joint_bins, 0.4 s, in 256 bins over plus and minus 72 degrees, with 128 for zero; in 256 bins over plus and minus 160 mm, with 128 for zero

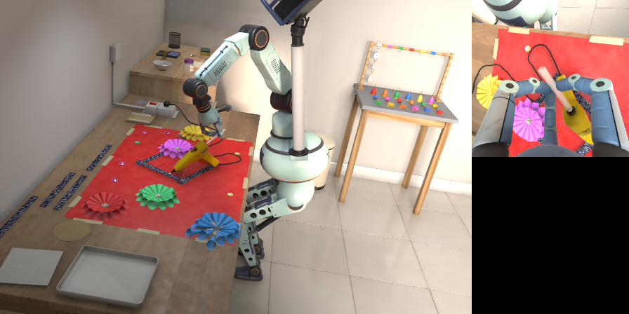R joints -47 25 95 -3 84 -19, 238 293 904, -40 -33 -86, 26 86 -45, 6, tips 0 -8 132, 16 9 133, -6 3 133. Torso joints 158. Base. Camera 75 2082 1722, 4 -89 -45, -99 -10 13

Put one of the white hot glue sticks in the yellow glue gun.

128 129 127 128 128 128 0 128 128 128 128 128 128 128 128 128 128 128 128 128
